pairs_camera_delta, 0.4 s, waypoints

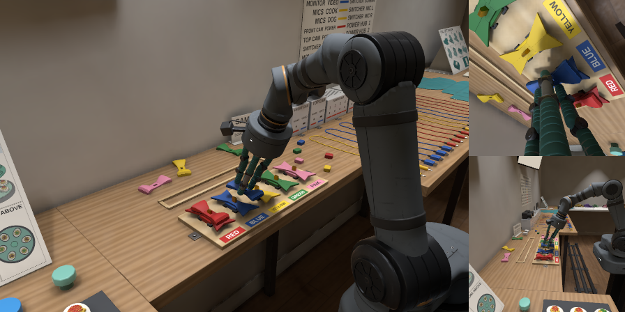R 24 71 908, -28 71 65, 65 64 -42, 26. Base. Camera 1383, 0 -91 -43

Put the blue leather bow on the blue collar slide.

position x=-24 y=+9 z=-3 grip=-5 | base forward=+0 left=+0 turn_left=+0.0
